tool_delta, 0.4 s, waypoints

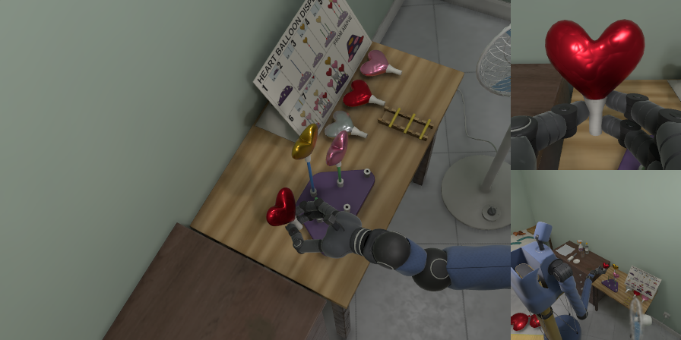R -107 1309 488, -78 45 44, 52 7 85, 13, tips 0 -18 176, 15 19 177, -15 16 177. Base. Camera 1526, -14 89 43, 99 16 0

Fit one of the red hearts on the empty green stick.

R502568470501539499487t500526487i500479491m500482492 B500500500
